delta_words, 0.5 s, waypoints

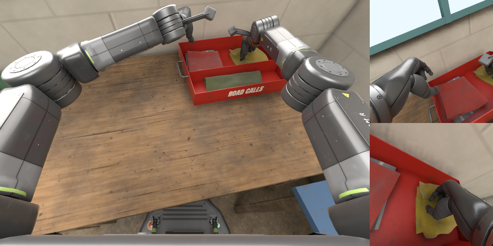R 275 466 660, 1 100 6, 16 -6 98, 4, tips 15 33 122, 16 62 124, 7 43 67, -10 40 60, -21 39 54. L 25 317 588, 31 84 44, 9 43 -90, 21, tips 15 -21 125, 16 -72 125, 6 -43 74, -10 -40 66, -22 -39 60. Base. Head 0 52. Camera 1291, 0 85 52, 100 0 0

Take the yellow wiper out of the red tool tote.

R right 0 close 4t501506499i501495499m500500505r500501504l500500503 L right 0 close 1t500500500i500500500m500500500r500500500l500500499 B500500500
